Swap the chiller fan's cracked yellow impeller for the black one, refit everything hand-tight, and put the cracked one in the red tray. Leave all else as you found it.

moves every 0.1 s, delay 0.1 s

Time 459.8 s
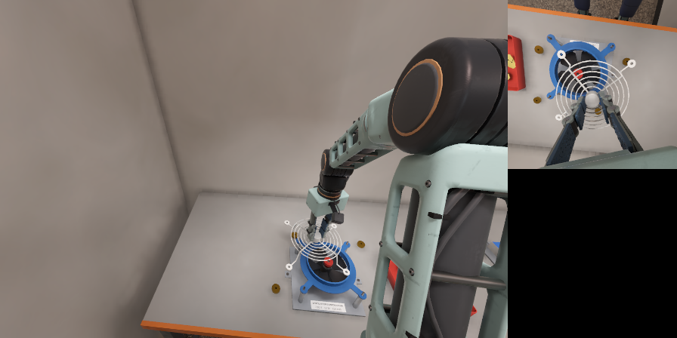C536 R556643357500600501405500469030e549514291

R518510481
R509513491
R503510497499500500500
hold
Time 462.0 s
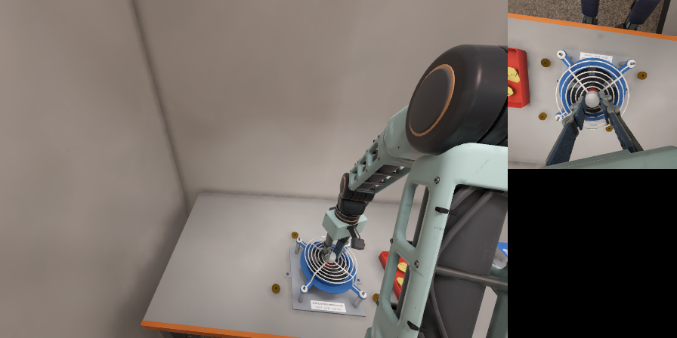C536 R566654348500600500405500469030e553516294

hold
hold
R500491501500498500500
R500476501500494500500
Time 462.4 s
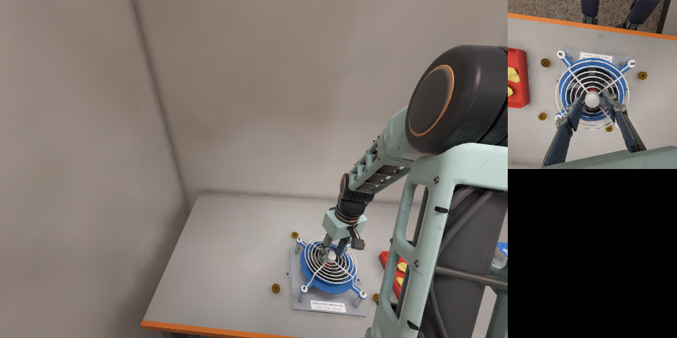C536 R566654348500600500405500469048e553516294

R495472512500486500494
R487481530500477500500
R481498546499472500500
R478514553499470500500
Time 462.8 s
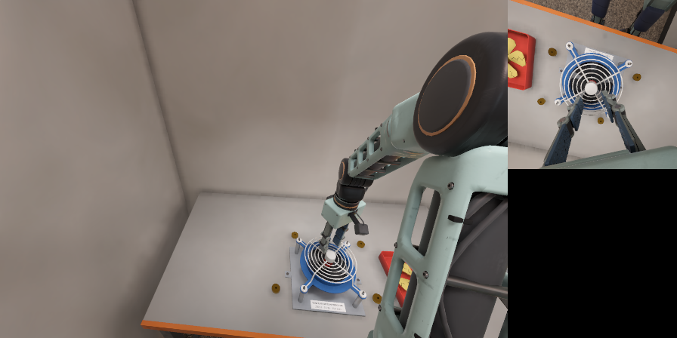C536 R563645354500600500413500450042e552514291

R478523553500469500500
R477526554501469500500
R478530551501469500500
R480538545501469500500
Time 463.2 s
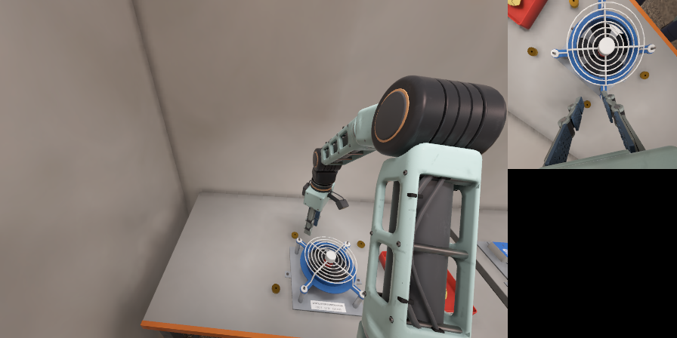C536 R553653376500600499444499417042e554527310

R486543534501470500500
R492545520502470501500
R496541509502471501500
R499533502501475500500
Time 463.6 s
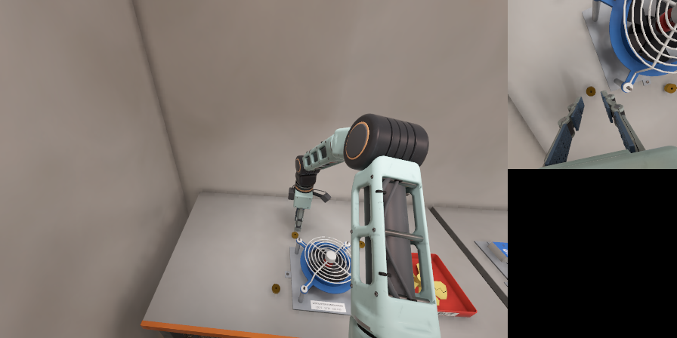C536 R546670391500600499487499401042e556544325

R500521500501483500500
R501509500501492500500
hold
R499500500
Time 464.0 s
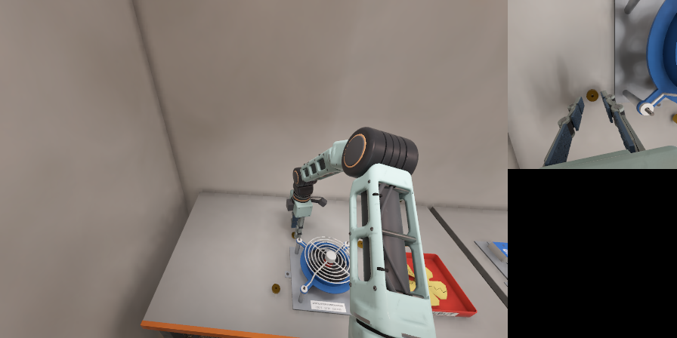C536 R546680392500600499514499401042e558551328

hold
hold
R501510500
R501519500
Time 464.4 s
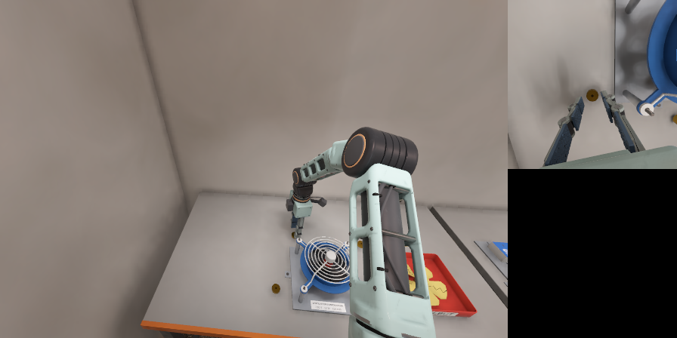C536 R546680392500600500514500401042e558550328

R500519500
R500512500500500500478
hold
hold
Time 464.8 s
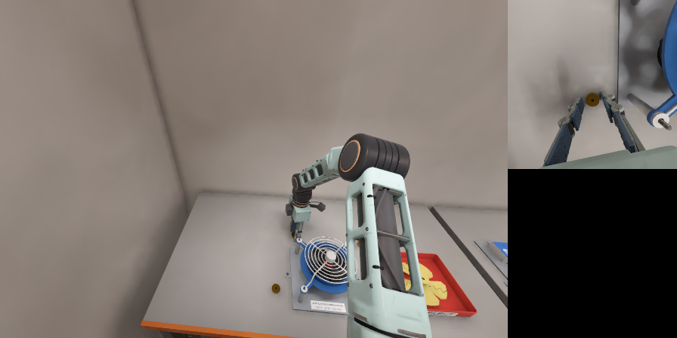C536 R546687392500600500514499401039e558555331

R500500500
hold
hold
R500498500500499500500
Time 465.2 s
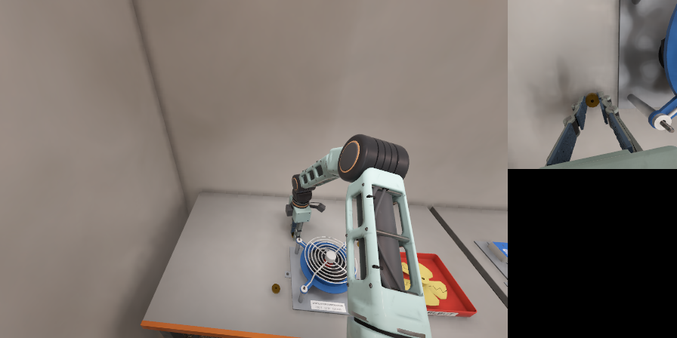C536 R546687392500600500514500401027e558555331

R500487500500490500500
R500473500500479500500
R500461497500470501500
R500453493500463501500
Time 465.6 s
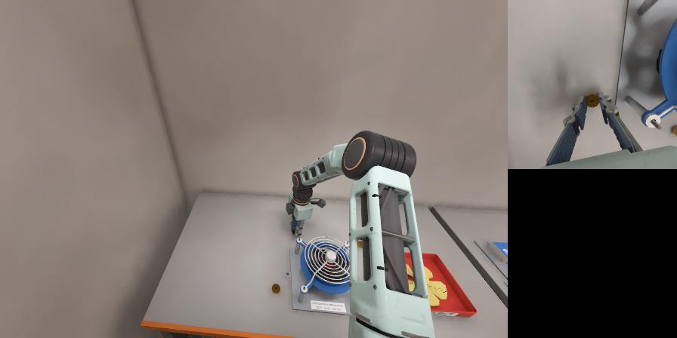C536 R546682392500600500529500404027e559552329

R499451485499461500500
R498451479499460500500
R498455473499460500500
R498458470499460500500
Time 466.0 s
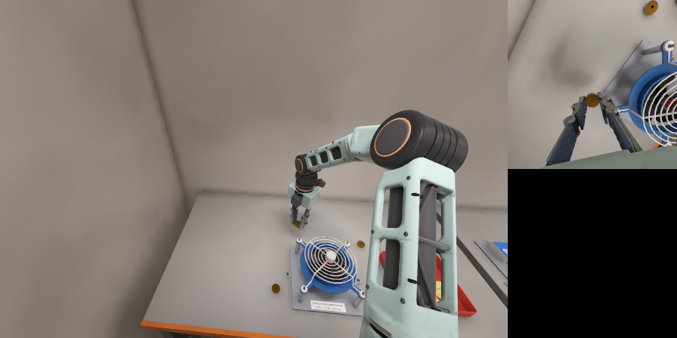C536 R546661386500600501576500435027e565538318

R498466471499460500500
R498475474499461501500
R499492482498468501500
R499505490499476500500
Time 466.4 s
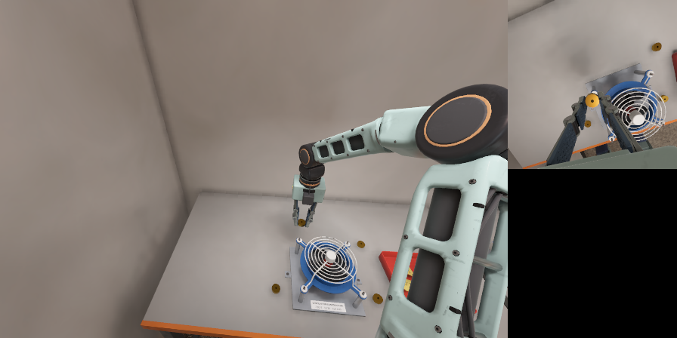C536 R545646374500600501599500490027e570527304

R499508496499487500500
hold
hold
hold
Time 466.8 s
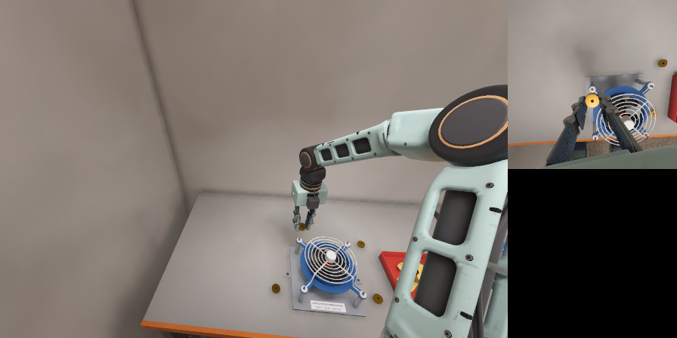C536 R545647371500600500599500513027e572528304

R500515501
R500529500
R500532500
R500527500
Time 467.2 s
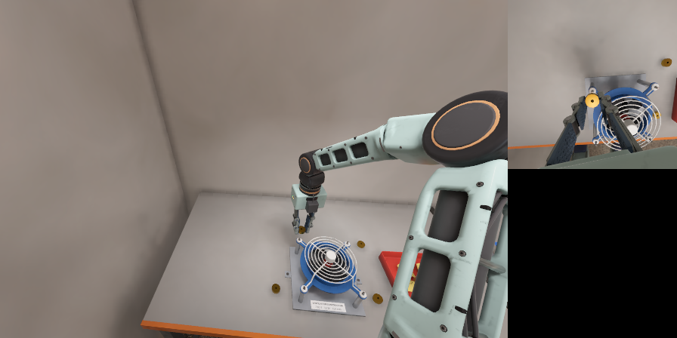C536 R545654371500600499599500512027e573531307

R500520499
R500512500
R500505500
hold
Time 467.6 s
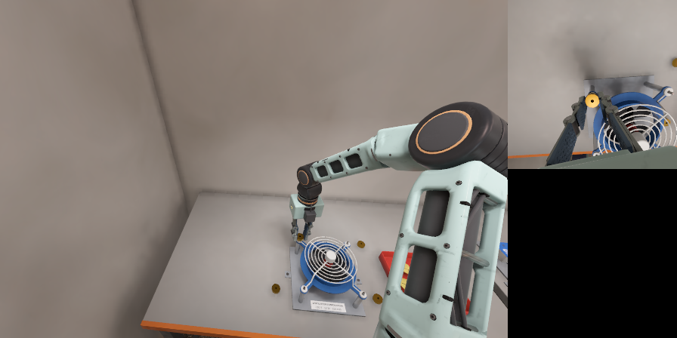C536 R545663371500600500599500512027e573535311

hold
R500501500
R500502500500504500500
R500503500500525500500
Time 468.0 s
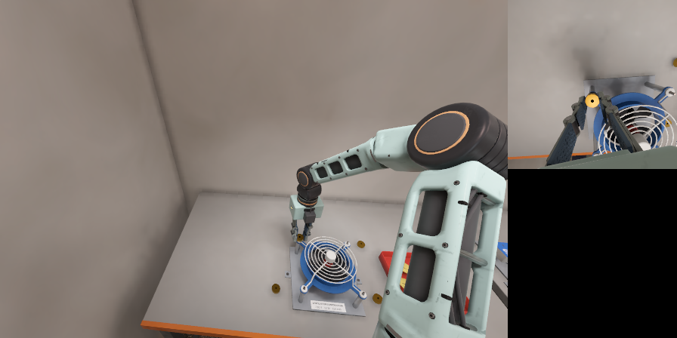C536 R545663371500600500599500511027e573535312

R500503500500548500500
R501503500500558500500
R501503500500560499500
R501502500500560499500
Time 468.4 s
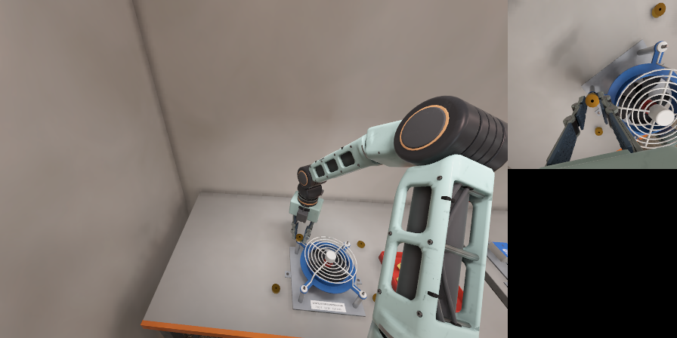C536 R545663371500600500584500446027e568533312

R501502500500561499500
R501502500500561499500
R501502500500560499500
R501502500500560499500
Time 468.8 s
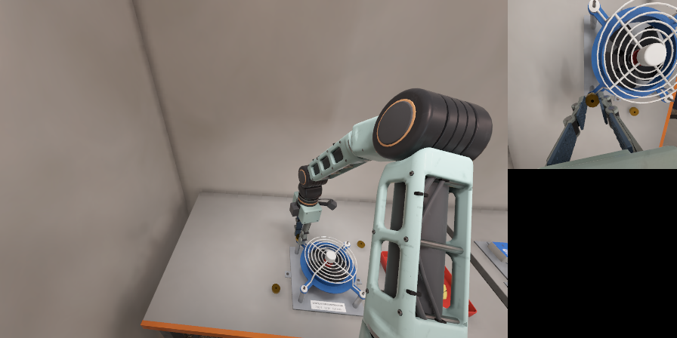C536 R545663371499600500510500401027e559530312

R501502500500561499500
R501502500500561499500
R501502500500561499500
R500502500499560499500
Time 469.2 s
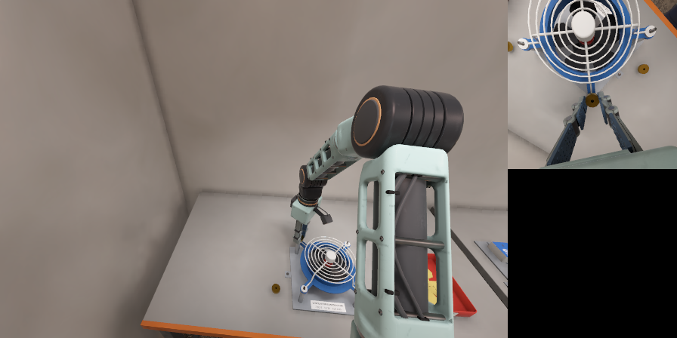C536 R545663371499600500428500430027e550528312

R500502500499561499500
R500502500499560499500
R500502500500561499500
R500502500500561499500
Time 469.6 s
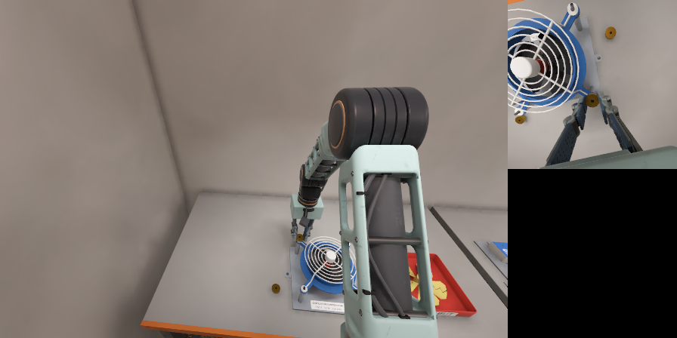C536 R545663371499600500401499512027e541528313

R500502500500561499500
R500502500500560499500
R500502500499561499500
R500501500499561499500
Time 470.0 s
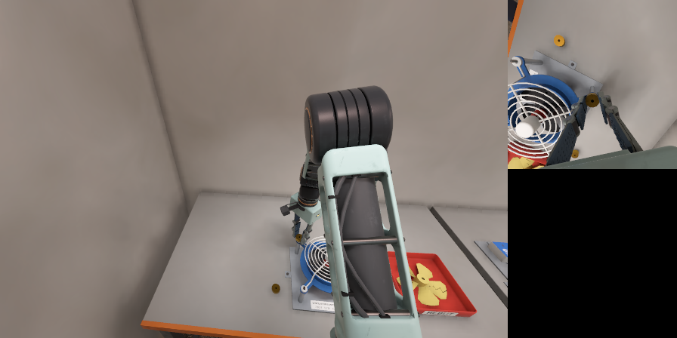C536 R545664371499600500448499585027e532529313

R500501500500561499500e472508502
R500501500500560499500
R500501500499560499500
R500501501499560499500
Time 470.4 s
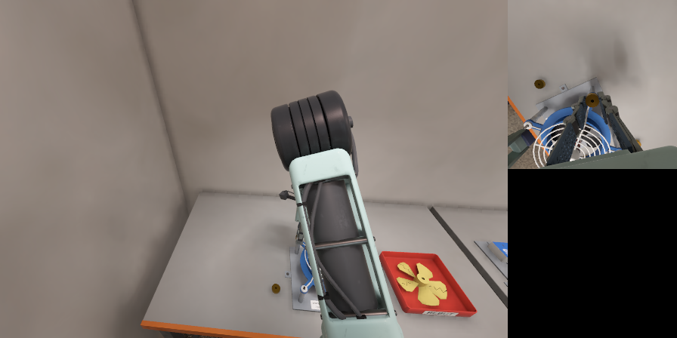C536 R545664371499600500535500594027e522531313

R500501501500560499500
R500501501500559499500
R500501501500556499500
R500501501500535499500
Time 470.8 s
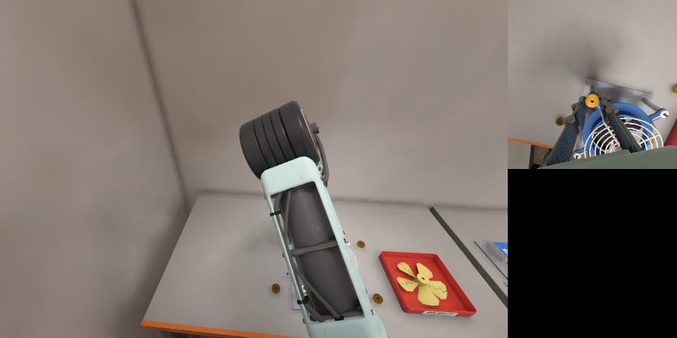C536 R545664371499600500595500532027e512536314

R500501501500513499500
hold
hold
R500501501500499499510
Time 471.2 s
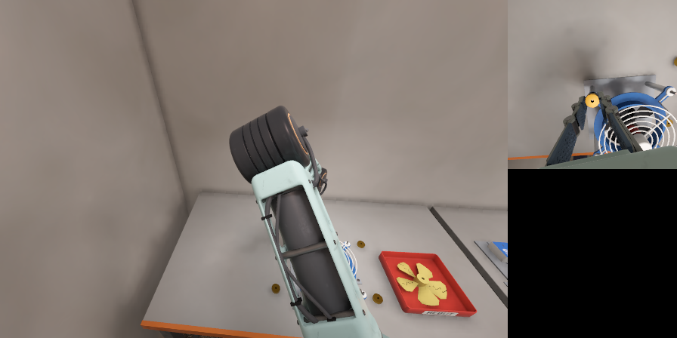C536 R545664371500600500599500511027e509538314

R500501501500499500508
hold
hold
R500500499500496499500
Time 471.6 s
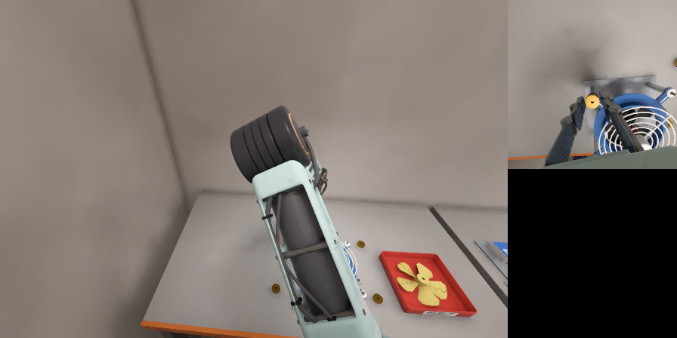C536 R545664371499600500599501512035e509538314

R500500499500475499500
R500500500500452500500
R501500500500442501500
R500500500499441501500
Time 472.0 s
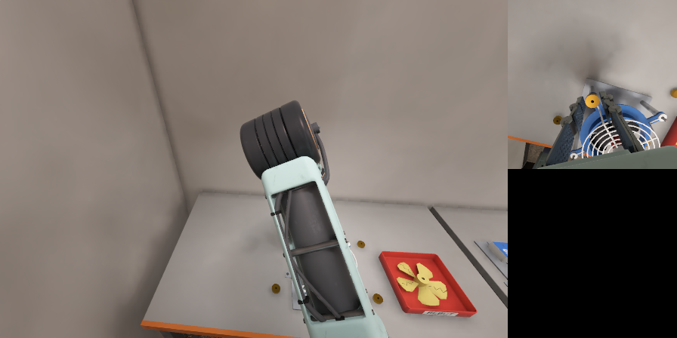C536 R545664371500600500583500556035e513536314

R500500500499441500500
R500499501500440500500
R500500500500441501500
R500500500500440501500
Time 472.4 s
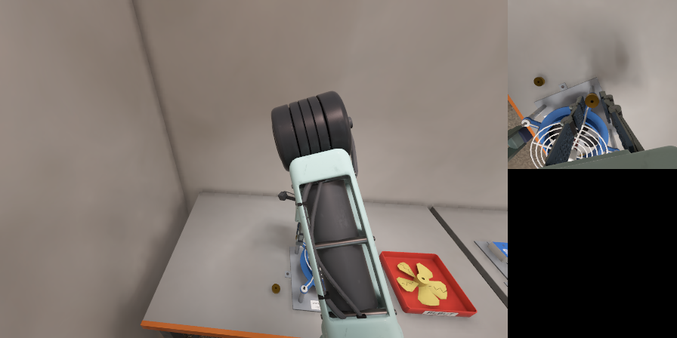C536 R545664371500600500508500600035e522532314

R500500499500440501500
R500500500500441500500
R501500500500440500500
R500500500499440500500
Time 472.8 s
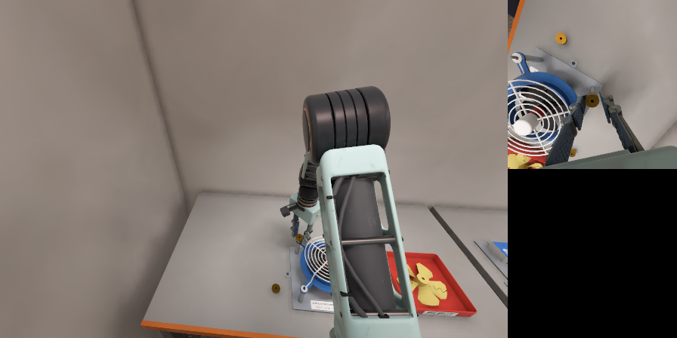C536 R545664371500600500427500568035e532529313

R500500500499441501500
R500500500500441501500
R501500500500441500500
R500500499500440500500
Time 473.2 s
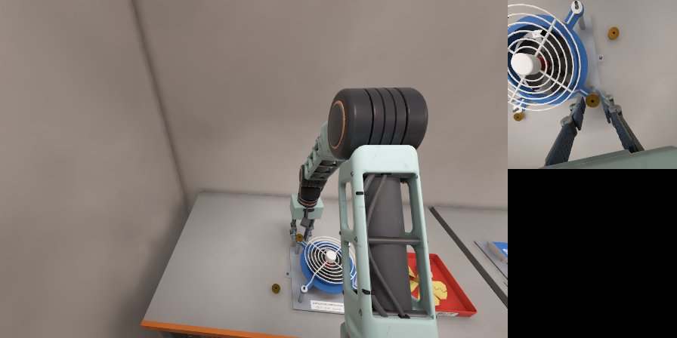C536 R545664371500600500401500486035e541528313

R499500500499440501500
R500500500499440501500
R500500500500441500500
R500500500500441500500e516502499
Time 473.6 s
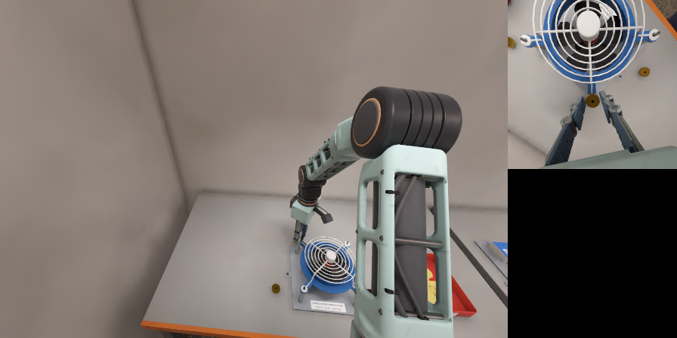C536 R545664371500600500450500413035e550529313

R500500500500441500500
R500500500500440501500
R500501499499441501500
R500500500500441500500
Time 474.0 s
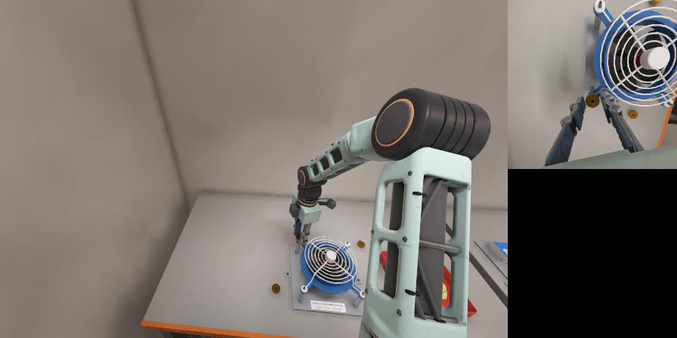C536 R545664371500600500536500407035e558530312

R500500500500440500500
R500500499500441500500
R500500501500441501500
R500500500499444501485
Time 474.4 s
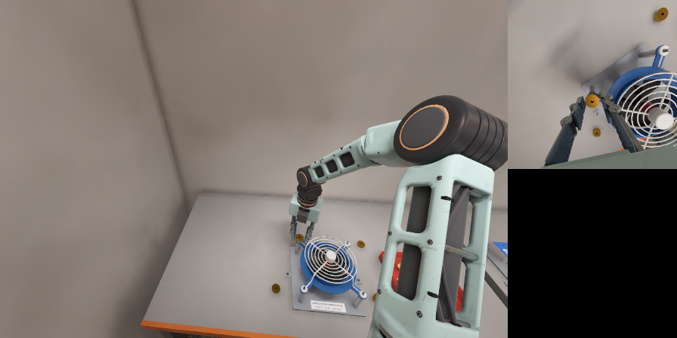C536 R545664371500600500596500470035e567533312

R500500501500466500500
hold
R500500500500498500500
R500500500500504500500
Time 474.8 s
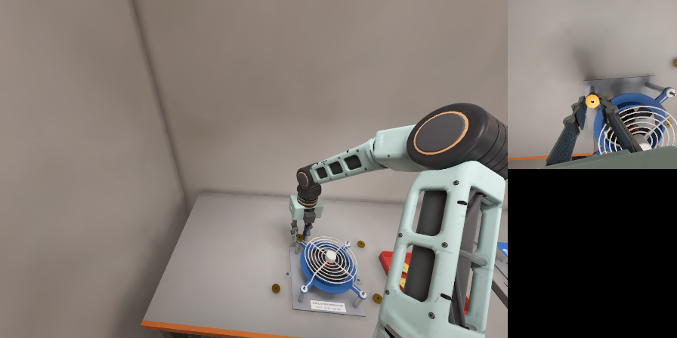C536 R545664371500600500599500512027e573535312

R500500500500525500492
R500500500500548500500
R500500500500558500500
R500500500500560500500
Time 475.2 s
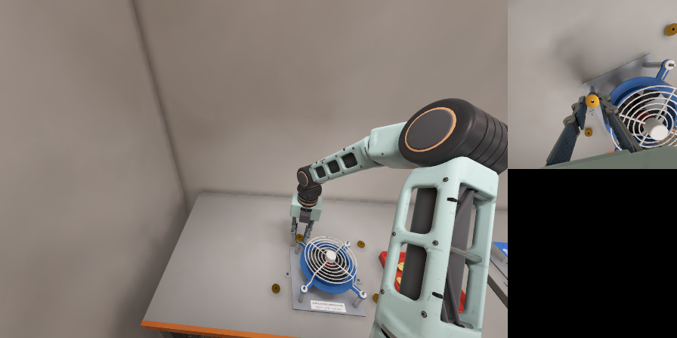C536 R545664371500600500594500466027e570534312

R500500500500560499500
R500500500500559499500
R500500500500560499500
R500500500500560499500
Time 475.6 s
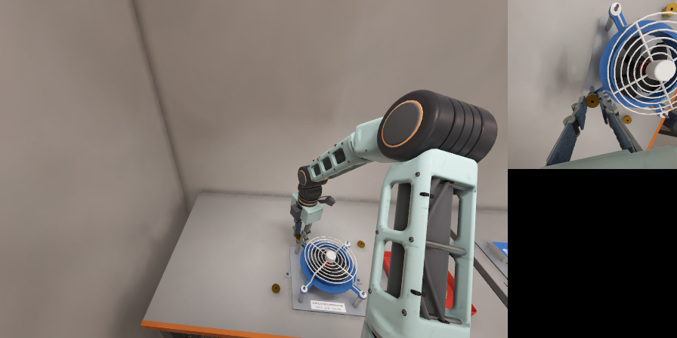C536 R545664371500600500532500405027e561531312

R500500500500560499500
R500500500500560499500
R500500500500560499500
R500500500500560499500
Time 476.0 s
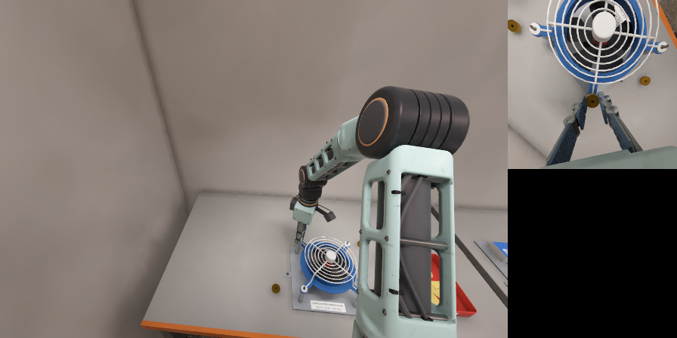C536 R545664371499600500445500416027e552529312

R500500501500559499500
R500500501500559499500
R500500501500560499500
R500500501500560499500
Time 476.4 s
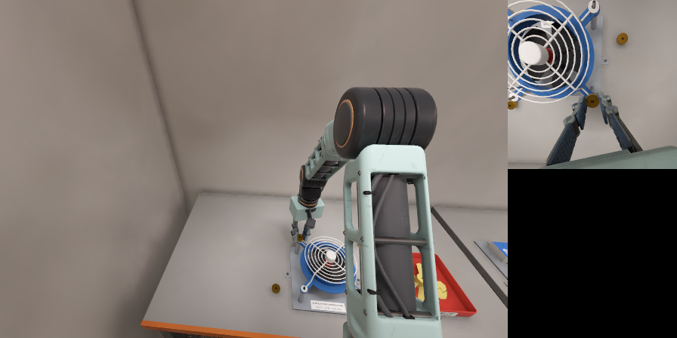C536 R545664371499600500400499491027e543528313

R500500501499559499500
R500500501499560499500
R501500501500560499500
R501500501500560499500e473505502
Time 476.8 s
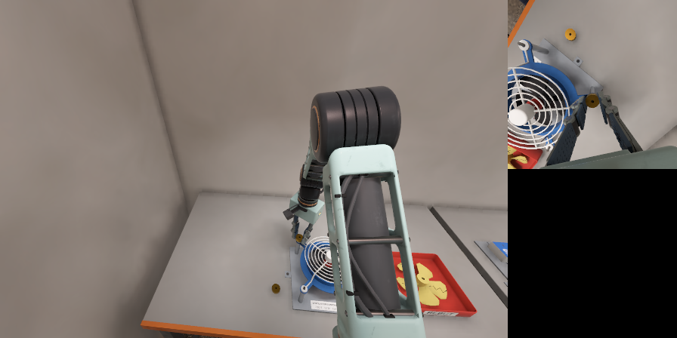C536 R545664371499600500431499572027e534529313

R501500501500560499500
R501500501500559498500
R501500500499560499500
R501500500499559499500
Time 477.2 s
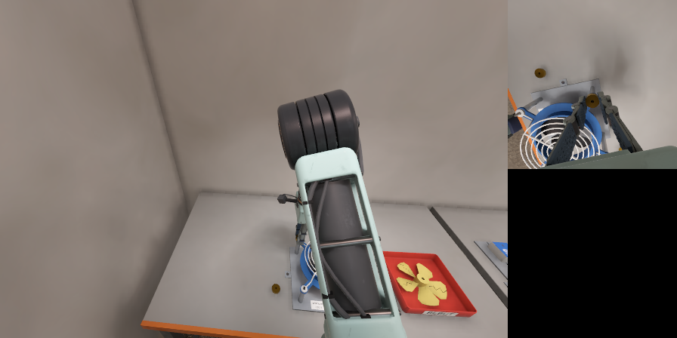C536 R545664371499600500513500599027e524531314

R501500500499560499500
R501500500500559499500
R501500500500560499500
R500500500499555499500
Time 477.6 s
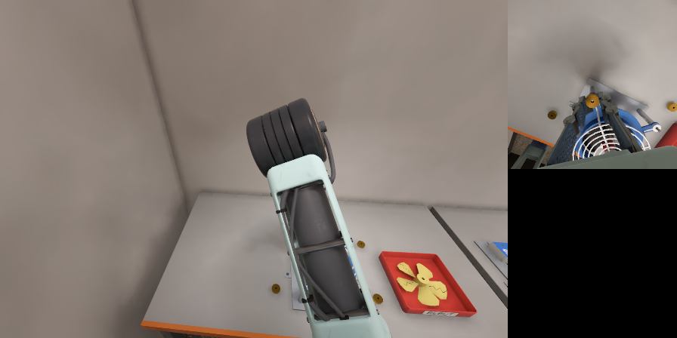C536 R545664371499600500586500552027e515535314

R500500500499535499500
R500499500500513499500
hold
hold
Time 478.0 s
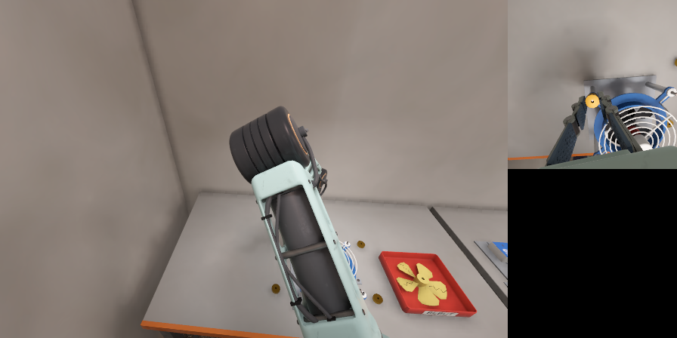C536 R545664371499600500599501511027e509538314

hold
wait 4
R500499500500500499510
R500499500500500499508
hold
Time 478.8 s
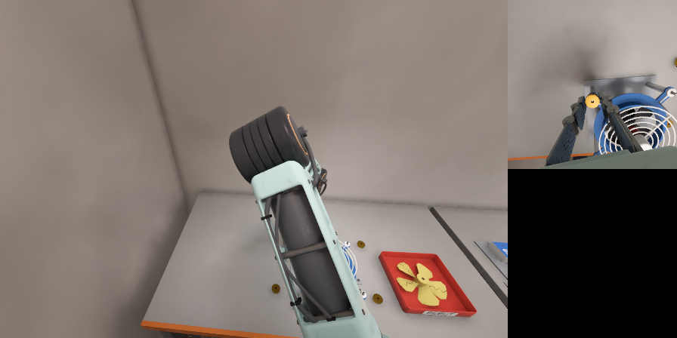C536 R545664371500600500599500511035e509538314

hold
R500500499500486500500
R500500499500462500500
R500500500500446501500
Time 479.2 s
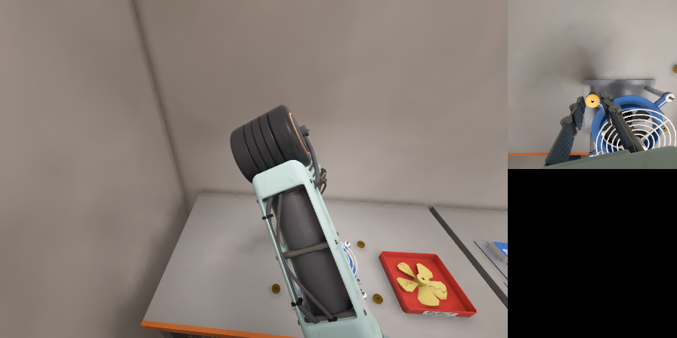C536 R545664371500600500596500527035e510537314

R500500500499442501500
R500500501499441500500
R500500500500440500500
R500500500500440501500
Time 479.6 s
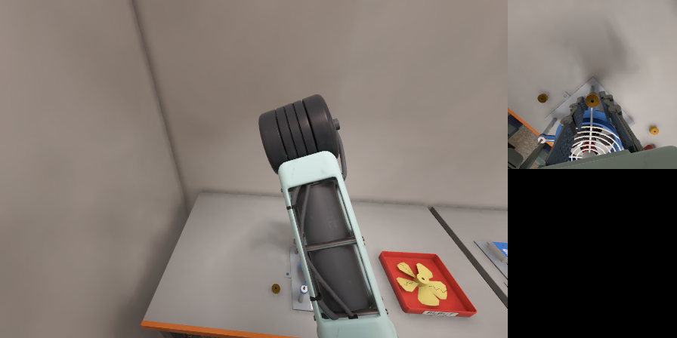C536 R545664371500600500541500591035e518533314

R501500499500440501500
R500500500500440500500
R500500500500440500500
R500499500499440500500
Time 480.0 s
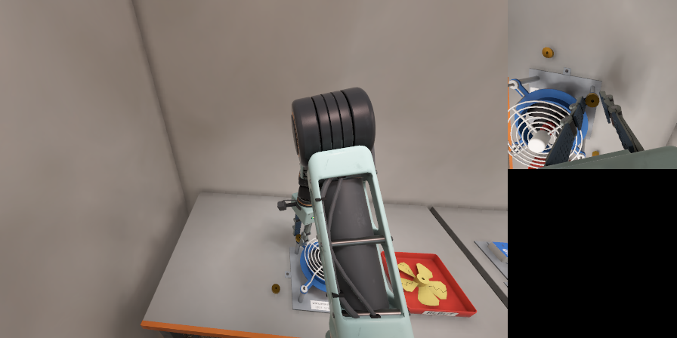C536 R545664371500600500453500588035e528530313

R501500500499441501500
R500500500499441501500
R500500500500441501500
R499500500500441501500
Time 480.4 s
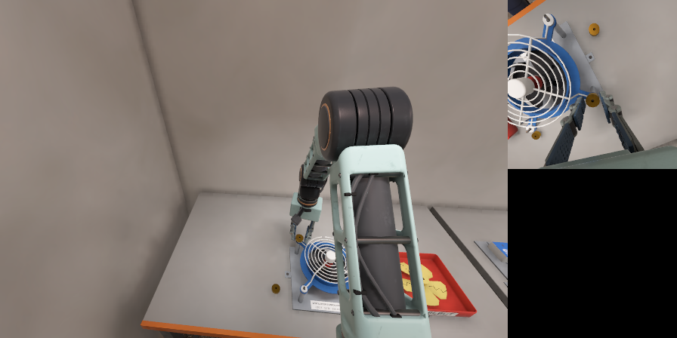C536 R545664371500600500402500519035e537529313

R500500500500441500500
R500500500500440500500
R500500499500441500500
R500500499499441501500
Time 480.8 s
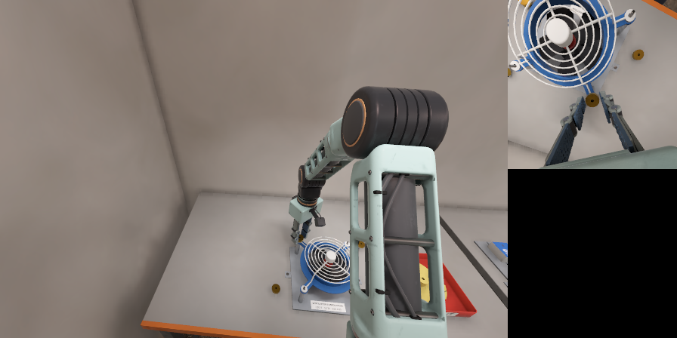C536 R545664371500600500424500435035e546528313

R500500500499440501500
R501500501500440500500
R500501500500441500500e517503499
R499501499500441501500
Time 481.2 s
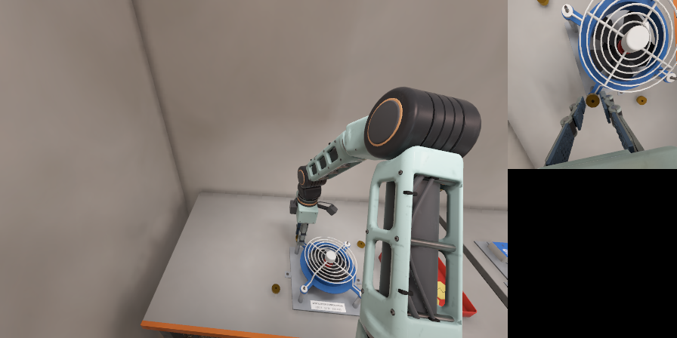C536 R545664371500600500503500400035e555529312

R500500500500440501500
R501500500500440500500
R500500500500441500500
R499500500499441500500
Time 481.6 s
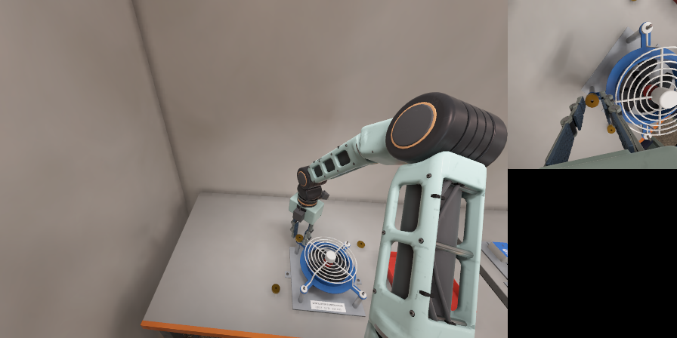C536 R545664371500600500580500441035e564532312

R500500500499440500500
R500501501500454501485
R500500500500478501500
hold
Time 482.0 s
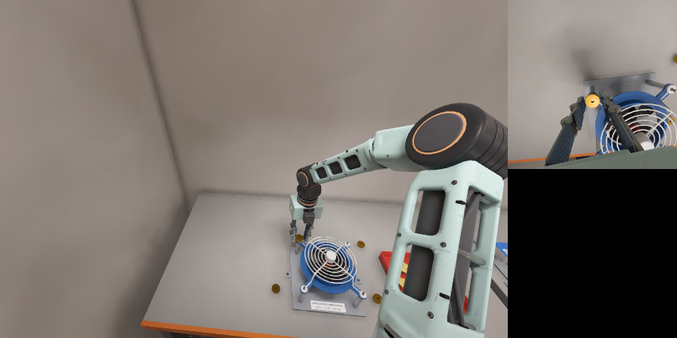C536 R545664371500600500599500511031e573536312

R500500500500500500500
hold
R500500500500500500492
R500500500500514500500
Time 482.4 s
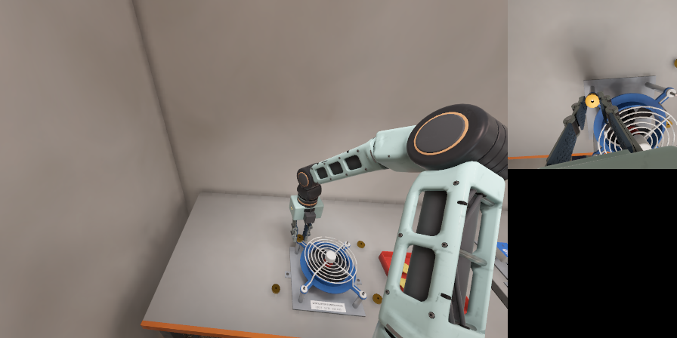C536 R545664371500600500599500512027e573536312

R500500500500538500500
R500500500500554499500
R500500500500558499500
R500500500500559499500
